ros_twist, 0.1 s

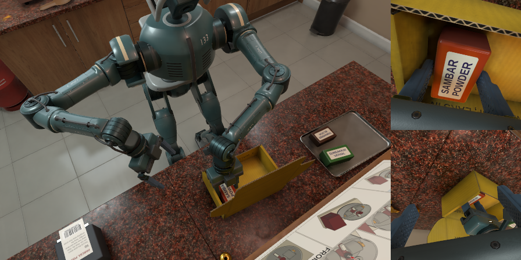R 444 -230 161, 30 40 -87, -79 62 1, 110. L 551 -61 37, 27 -1 -96, 0 100 -1, 60. Base. Camera 778 -242 849, -52 19 -84, 41 91 -5

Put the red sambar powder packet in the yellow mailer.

right_twist: {linear: {x: 0.000, y: 0.000, z: 0.000}, angular: {x: 0.00, y: 0.00, z: 0.00}}
right_gripper: {position: 0.110}
left_twist: {linear: {x: 0.000, y: 0.000, z: 0.000}, angular: {x: 0.00, y: 0.00, z: 0.00}}
left_gripper: {position: 0.069}
cmd_vel: {linear: {x: 0.000, y: 0.000}, angular: {z: 0.00}}
